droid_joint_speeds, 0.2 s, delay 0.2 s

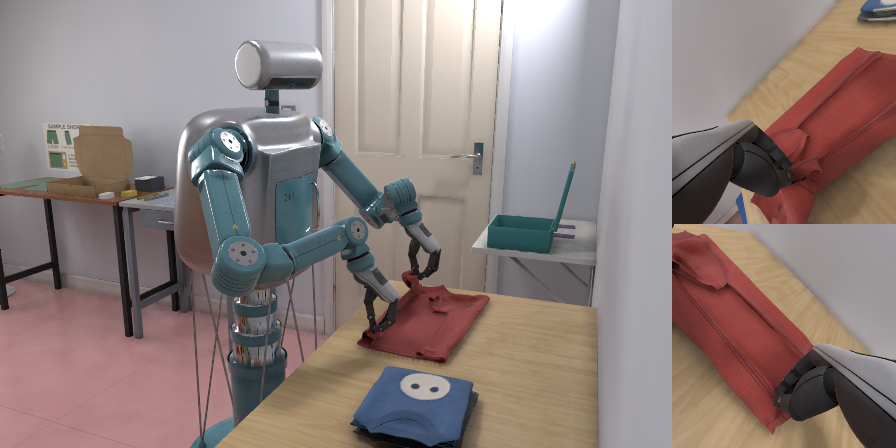R joints 46 39 -64 119 28 -89 67, 419 -147 45, -21 0 -98, 98 0 -21, 0, tips 12 44 122, 17 56 125, 3 53 123. L joints 40 24 -48 117 23 -102 54, 441 113 89, -21 0 -98, -98 0 21, 0, tips 13 -44 122, 17 -55 124, 4 -53 123. Torso joints 290. Base. Camera 851 -1298 580, -41 88 -24, 91 42 0

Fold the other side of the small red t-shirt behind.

[0.08, -0.08, 0.05, -0.23, 0.21, 0.00, -0.14, 1.00, 0.000, 0.000, 0.000, 0.000, 0.000, 0.000, 0.000, 0.000, 0.000, 0.16, -0.13, 0.02, -0.45, 0.10, 0.09, -0.17, 1.00, 0.000, 0.000, 0.000, 0.000, 0.000, 0.000, 0.000, 0.000, 0.000, 0.000, 0.000, 0.000, 0.00]
